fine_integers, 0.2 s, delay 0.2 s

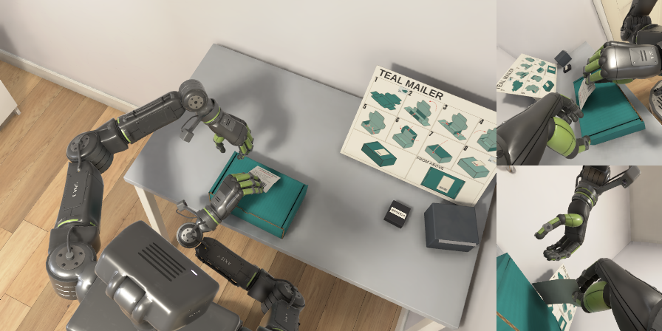R 477 10 946, 74 -56 -37, 51 11 85, 0, tips 15 41 124, 21 53 125, 4 51 124, -12 47 121, -27 50 110. L 536 109 945, -1 0 -100, -14 99 0, 35, tips 15 -22 124, 21 -72 125, 4 -72 125, -12 -74 122, -28 -75 109. Base. Camera -72 -222 2136, 44 20 -88, 44 -90 1
47692,974,94598,15484,12127,3406,0,1518,4109,12358,2105,5322,12492,428,5127,12447,-1237,4664,12118,-2722,4961,10967,53622,10940,94490,2260,-31226,-22,3544,1527,-2153,12387,2088,-7195,12526,393,-7199,12505,-1238,-7354,12200,-2792,-7478,10932,0,0,0

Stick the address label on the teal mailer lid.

45826,951,91408,15470,12121,3426,39,1614,4867,12104,2061,4778,12286,456,4679,12201,-1234,4649,12110,-2715,4959,10967,53449,3803,92546,2220,-31225,-22,3577,1541,-2133,12388,2086,-7212,12529,394,-7216,12510,-1239,-7338,12197,-2785,-7464,10932,-14,0,-4
